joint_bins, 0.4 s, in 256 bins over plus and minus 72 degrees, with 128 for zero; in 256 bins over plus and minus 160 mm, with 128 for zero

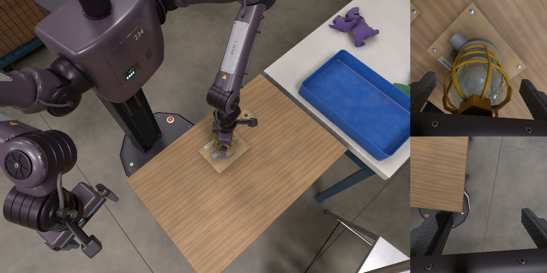R joints 3 146 7 104 -81 56 111, 383 -394 470, 0 0 -100, 0 -100 0, 110. L joints 112 12 -130 105 -51 12 -150, 429 49 126, 0 0 -100, 50 -87 0, 110. Torso joints 780. Base. Camera 637 -292 1095, -26 29 -92, 80 60 -4

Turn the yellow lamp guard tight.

128 128 128 128 128 128 128 255 132 128 128 130 128 131 129 254 127 128 128 128
